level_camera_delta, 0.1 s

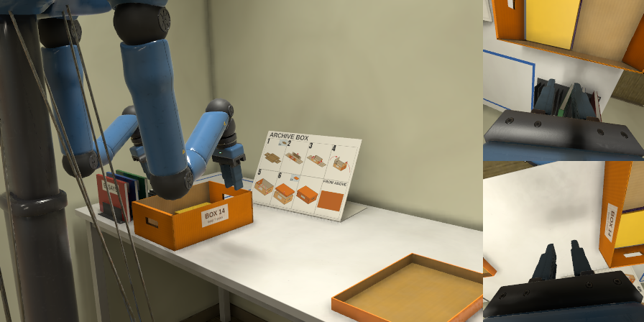R -42 405 1484, 13 98 12, -68 0 73, 30. L -330 439 1795, 22 96 19, -71 29 -65, 32. Base. Camera 617, -1 22 98, 100 5 0

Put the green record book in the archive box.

R500500500 L461496543494500507500 B500500500
